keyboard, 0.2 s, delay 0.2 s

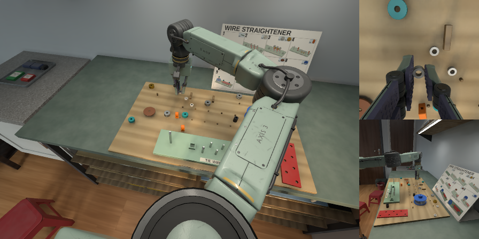R 4 475 564, 0 100 1, 98 0 -21, 14. Base. Camera 1315, 0 77 63, 100 0 0

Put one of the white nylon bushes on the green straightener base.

> d17 r6 s40 x4
